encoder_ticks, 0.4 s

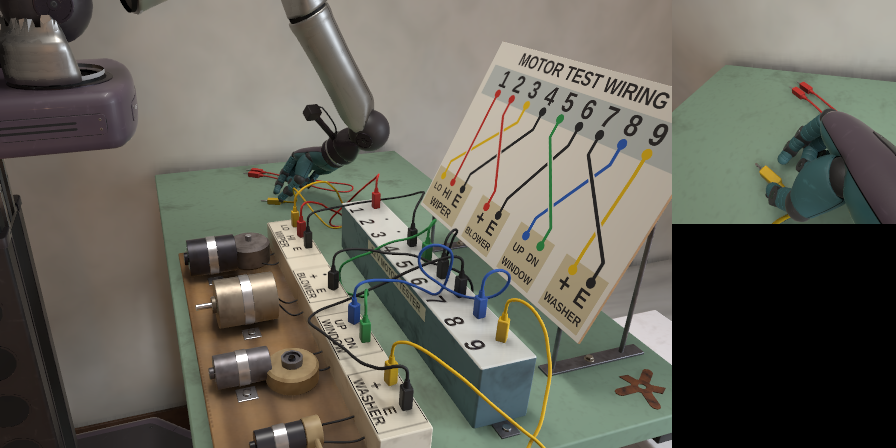R joints -13 79 -10 75 -125 -75 74, 417 172 24, -64 0 -76, 0 100 0, 12, tips 15 28 124, 15 66 125, 6 44 74, -10 40 66, -21 39 60. Torso joints 800. Base. Camera 148 -930 489, 30 85 -43, 94 -33 0
1895,2947,1931,2896,625,1194,2885,12,15,28,124,15,66,125,6,44,74,-10,40,66,-21,39,60,800,0,0,2048

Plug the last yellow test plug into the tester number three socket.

1890,2960,1932,2889,623,1199,2879,12,15,28,124,15,66,125,6,44,73,-10,40,66,-21,39,60,800,0,0,2048
